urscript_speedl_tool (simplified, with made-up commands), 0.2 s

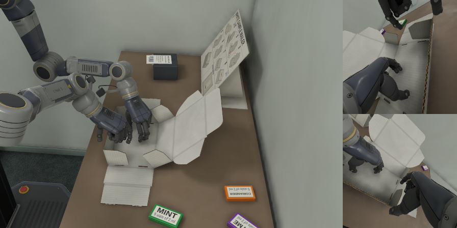R -150 793 853, -2 100 1, 100 2 -6, 54, tips 15 -3 124, 15 89 123, 6 44 75, -10 40 66, -21 39 60. L -92 879 986, 1 100 0, -61 1 79, 61, tips 17 -6 124, 24 -82 125, 7 -82 125, -10 -40 65, -21 -39 58. Base. Camera 895, 3 62 78, 100 -4 0

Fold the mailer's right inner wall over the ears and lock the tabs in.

right: speedl(in_tool([-0.131, 0.021, 0.010, 0.10, 0.06, 0.69]), a=5)
right: rq_move(147)
right: set_thumb([0.001, 0.040, -0.028])
right: set_index([0.000, -0.052, -0.069])
right: set_middle([0.000, 0.000, 0.000])
right: set_ring([0.000, 0.000, 0.000])
right: set_little([0.000, 0.000, 0.000])
left: speedl(in_tool([0.000, 0.000, 0.000, 0.00, 0.00, 0.00]), a=5)
left: rq_move(100)
left: set_thumb([0.000, 0.000, 0.000])
left: set_index([0.000, 0.000, 0.000])
left: set_middle([0.000, 0.000, 0.000])
left: set_ring([0.000, 0.000, 0.000])
left: set_little([0.000, 0.000, 0.000])
set_base([0.000, 0.000, 0.00])
